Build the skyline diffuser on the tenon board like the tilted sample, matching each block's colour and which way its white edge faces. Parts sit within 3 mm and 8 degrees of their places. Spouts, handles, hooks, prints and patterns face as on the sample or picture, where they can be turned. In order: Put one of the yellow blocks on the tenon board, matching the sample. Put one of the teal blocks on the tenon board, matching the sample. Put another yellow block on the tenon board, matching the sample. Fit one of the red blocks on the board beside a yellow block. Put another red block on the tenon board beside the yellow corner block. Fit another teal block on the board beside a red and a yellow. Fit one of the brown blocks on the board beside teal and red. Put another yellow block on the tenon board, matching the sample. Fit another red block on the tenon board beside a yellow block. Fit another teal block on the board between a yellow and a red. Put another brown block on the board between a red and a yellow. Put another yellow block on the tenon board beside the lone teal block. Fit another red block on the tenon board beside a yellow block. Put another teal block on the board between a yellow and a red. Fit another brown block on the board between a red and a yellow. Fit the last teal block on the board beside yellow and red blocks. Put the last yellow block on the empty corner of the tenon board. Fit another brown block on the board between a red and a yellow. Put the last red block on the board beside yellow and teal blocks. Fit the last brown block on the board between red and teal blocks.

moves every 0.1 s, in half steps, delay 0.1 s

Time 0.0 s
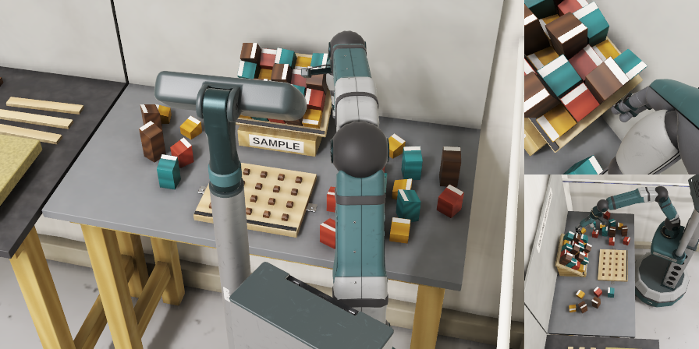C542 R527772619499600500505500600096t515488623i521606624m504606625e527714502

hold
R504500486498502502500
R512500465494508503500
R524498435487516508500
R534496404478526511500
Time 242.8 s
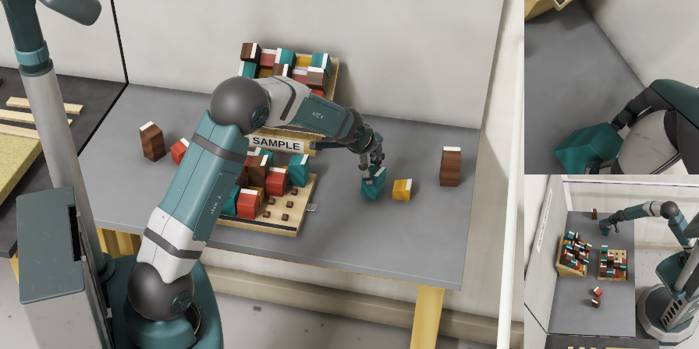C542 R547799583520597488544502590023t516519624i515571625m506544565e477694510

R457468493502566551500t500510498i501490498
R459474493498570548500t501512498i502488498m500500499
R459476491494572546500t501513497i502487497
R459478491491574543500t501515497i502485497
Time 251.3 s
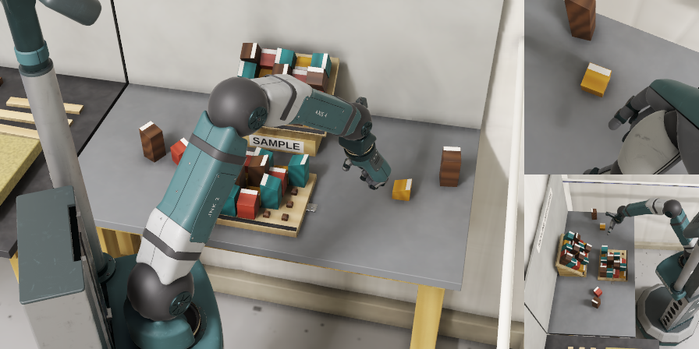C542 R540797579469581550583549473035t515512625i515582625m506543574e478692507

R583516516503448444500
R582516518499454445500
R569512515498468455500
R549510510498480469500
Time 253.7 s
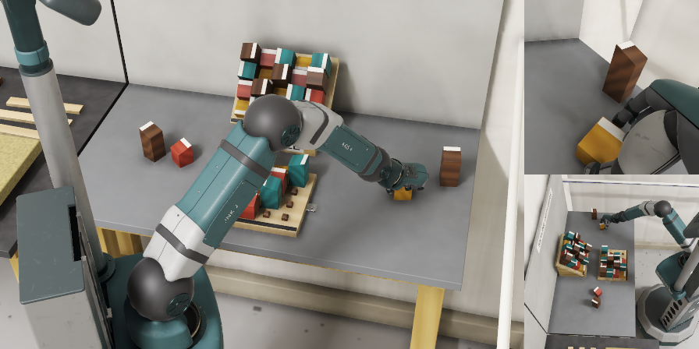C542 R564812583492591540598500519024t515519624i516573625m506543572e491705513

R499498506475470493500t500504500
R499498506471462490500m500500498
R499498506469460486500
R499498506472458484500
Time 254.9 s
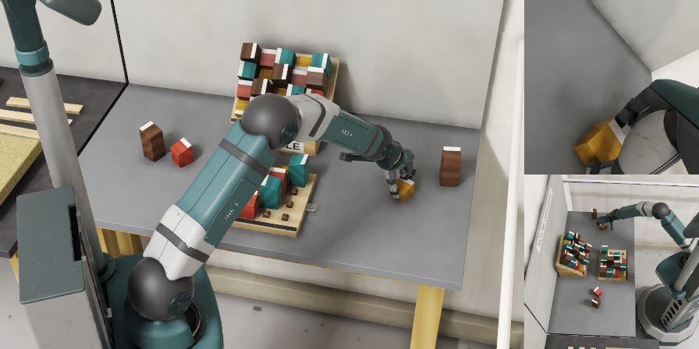C542 R564812584518598489553500585023t515520624i515573625m506543569e490707516

R494502501487466474500
R496502500493476479500
R498500500496486487500
R498500500
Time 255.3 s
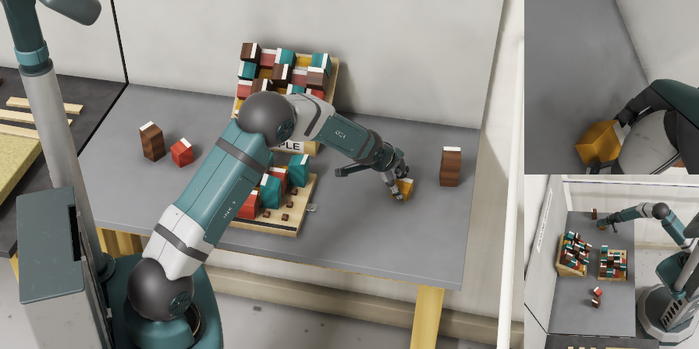C542 R564812584539591487531500595023t515520624i515573625m506543569e488706516

hold
hold
R500498498t500505499i501495500
R500494498502502500500t500510498i501490499m500501499
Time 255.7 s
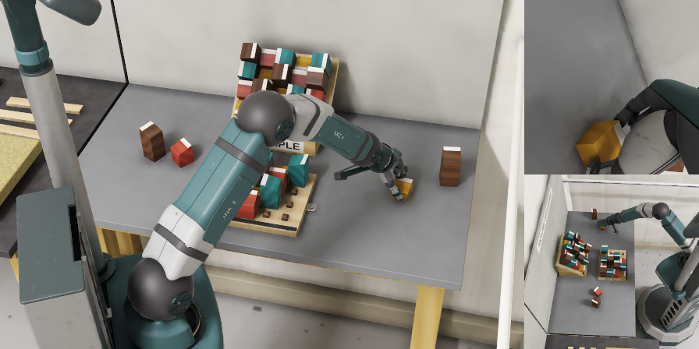C542 R563812584541590487529500596023t515520624i515573625m506543569e488706516

R496482498503508506500t501515497i502485497m500501498
R488472497504516517500i502485497m500500497
R473464491506530533500t501516497i502484497m500500497
R460464485508546545500m500500497
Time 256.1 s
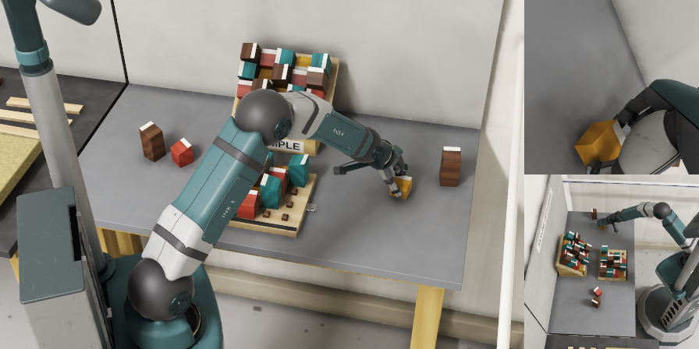C542 R563810584538592487532500595021t515521624i515571625m506544567e487704515

R454470482508556551500
R454476482506562551500
R456482482504564549500m500501499
R458486483500566546500
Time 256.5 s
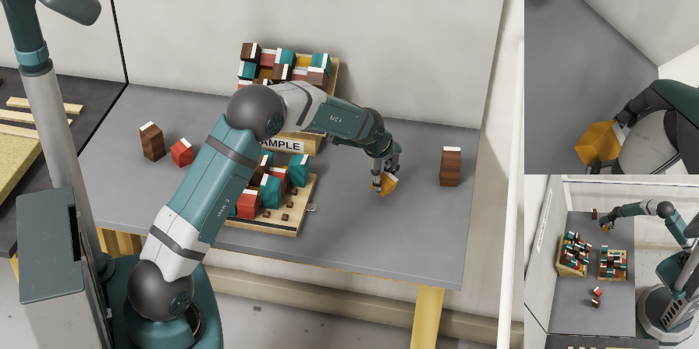C542 R553804581502599486561510579021t515521624i515571625m507544564e484699512

R458488483497568544500
R460488483493570541500
R458488481491572539500
R458488481488572535500
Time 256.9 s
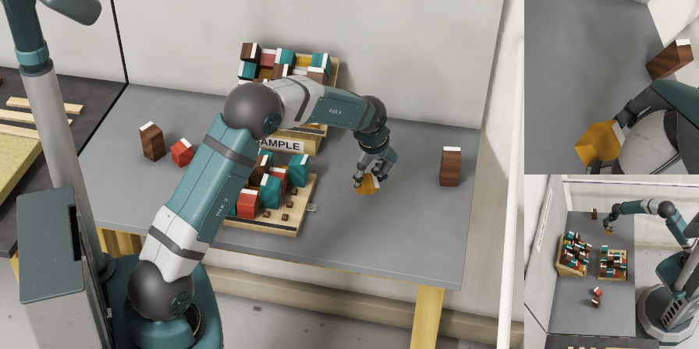C542 R541800577461592496585538537022t515521624i515571625m506545563e483698512

R458488481484572532500
R456488482480572530500
R454488482477572525500
R452488482473572523500
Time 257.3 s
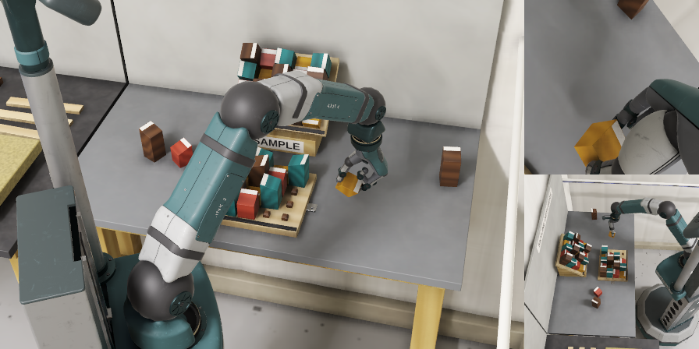C542 R532797574443581512580559487022t515521624i515571625m506545563e481698512

R450488482467572520500
R448486481464570516500
R444484483460570511500
R442482483457568507500
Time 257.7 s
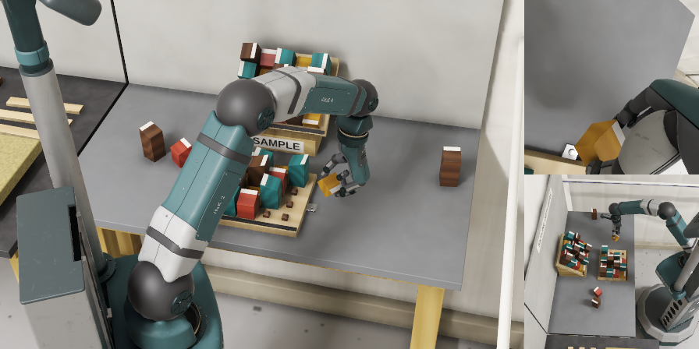C542 R521794570442577526552560438022t515521624i515571625m506545563e479697513

R437482484451564502500
R436482484448560498500
R429480485446554493500
R427478485447548487500t503516496
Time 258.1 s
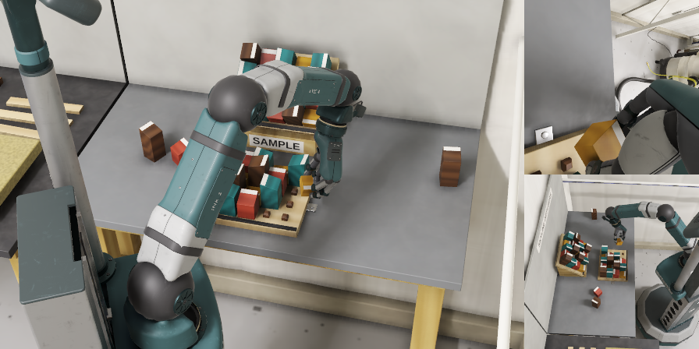C542 R509791567453585524513533407022t515521624i515571625m506545563e476697517

R439482488457534489500
R457488491471520492500
R479496493484508496500
R494498497
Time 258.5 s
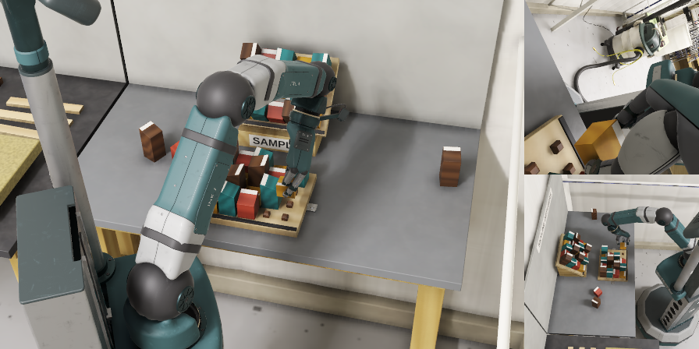C542 R496787564465593507489504401022t516521624i515571625m506545563e471698521

hold
Rt500515497
R500500500500500502500
R500502500496500503500
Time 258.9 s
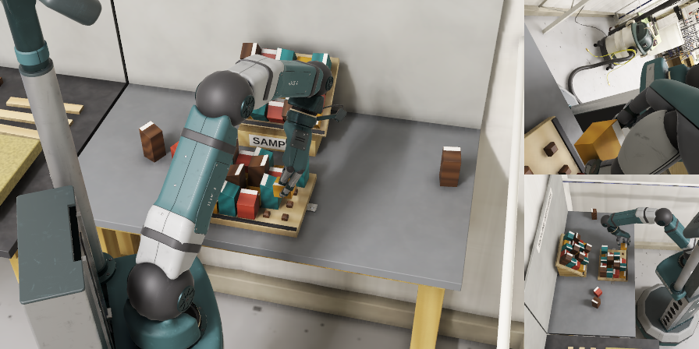C542 R496787563466594505488501401022t516521624i515571625m506545563e471698521

R500506500491498507500
R502510502
R502514500
R500518498500500500500
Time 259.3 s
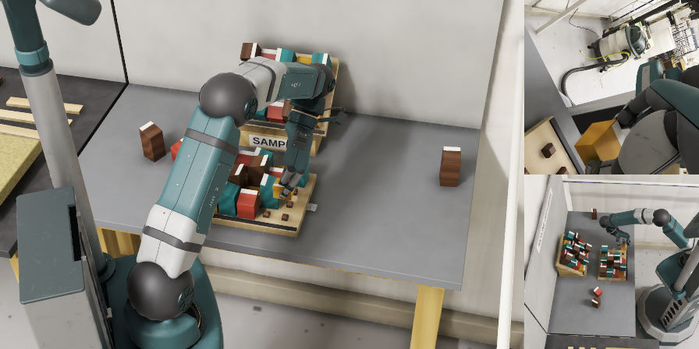C542 R496788563462593501489497401022t516521624i515571625m506545563e472701523

R498526498
R500538500
R500548500
R500554500
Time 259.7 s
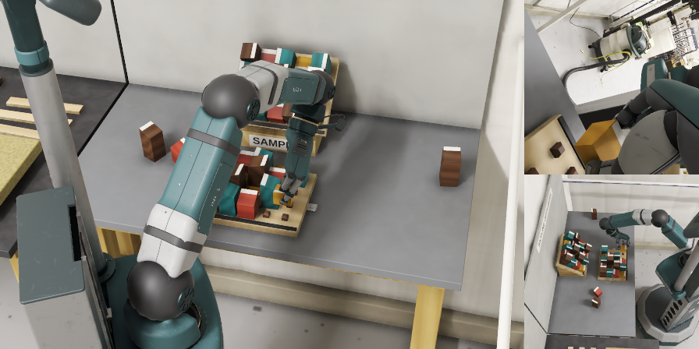C542 R496792563462593501489496401022t516521624i515571625m506545563e473703525

R500554500
R500542500
R500526500
hold
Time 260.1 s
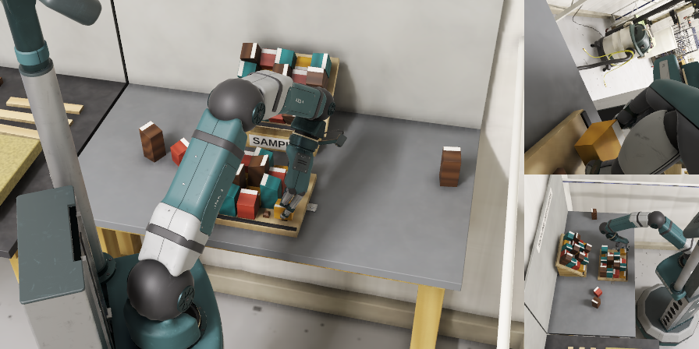C542 R496803563462593501489496401022t516521624i515571625m506545563e475707528

hold
R500500500
hold
Rt502519496i503480495
R500502500t503531491i505470489
R500506500t503536487i505465485
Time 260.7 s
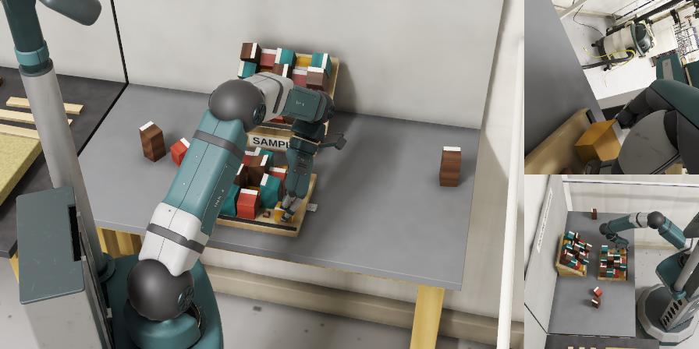C542 R496806563462593501489496401022t516521624i515571625m506545563e476708528

R500512500t504537486i504463484
R500518500
R500524500
R498526500t507537486
